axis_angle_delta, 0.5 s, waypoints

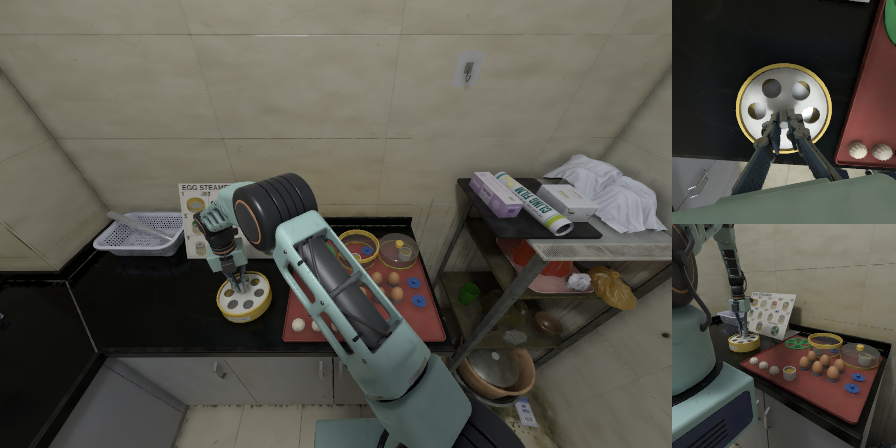R 482 431 88, 0 0 -100, 32 -95 0, 12. Base. Camera 4 133 763, 75 -2 -66, -2 -100 0

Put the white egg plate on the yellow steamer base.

position: 0.0 0.0 -0.1; rotation: -0.38 0.03 -0.92 0.6; gripper: 2.6
base: 0.0 0.0 0.0
